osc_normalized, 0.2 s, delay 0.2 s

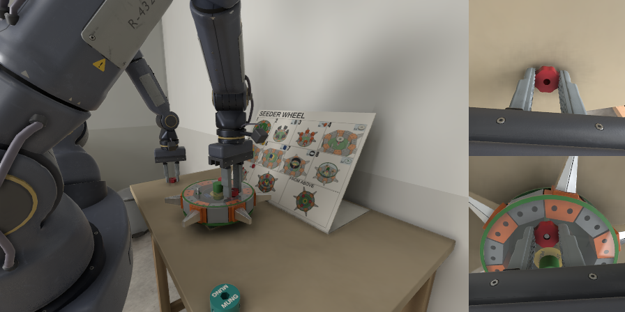R 416 -39 88, 0 0 -100, -94 -33 0, 26. L 351 329 16, 0 0 -100, -98 22 0, 26. Base. Camera 175 -487 300, 47 85 -24, 87 -49 -2

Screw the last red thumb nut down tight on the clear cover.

[0.001, 0.000, 0.000, -0.004, 0.013, -0.666, 0.99, 0.000, 0.000, 0.000, 0.000, 0.000, 0.000, 1.00, 0.000, 0.000, 0.000]
